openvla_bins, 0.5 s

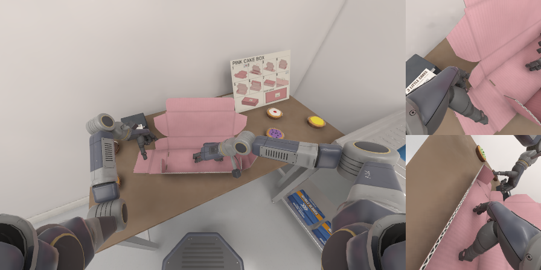R 26 117 703, -3 37 93, -100 -1 -3, 96, tips 15 -14 122, 24 105 124, 6 106 125, -10 40 66, -21 39 59. L -239 64 698, 35 80 48, -26 58 -77, 71, tips 16 12 123, 15 -105 124, 6 -44 74, -10 -40 66, -21 -39 60. Base. Head 0 50. Camera 629, 0 -64 -77

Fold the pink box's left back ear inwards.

128 128 128 128 128 128 237 128 128 128 128 128 128 128 128 128 128 128 128 128 128 128 124 142 118 166 182 144 187 128 128 128 128 128 128 128 128 128 128 128 128 128 128 128 128 128 128 128 128
